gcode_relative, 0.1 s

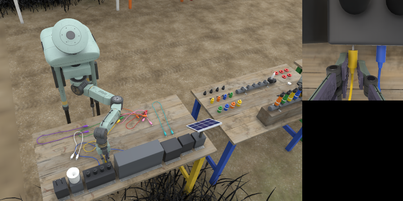R 864 8 882, 21 0 -98, 3 -100 0, 14. Base. Camera 1785 -180 2399, -62 33 -71, 40 91 7

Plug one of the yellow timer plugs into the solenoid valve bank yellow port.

G91 G1 X3.1 Y0.0 Z0.0 A0.0 B-0.4 C0.0 S0.0
